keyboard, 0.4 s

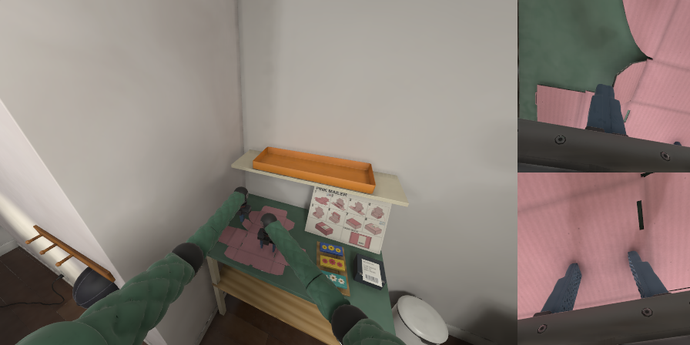R 53 895 671, 0 100 0, 94 0 -35, 60. L -106 851 848, -1 100 0, 94 1 -35, 0. Base. Camera 910, 0 51 86, 100 0 0

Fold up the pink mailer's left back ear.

L> d41 r5 s15 k2 l5
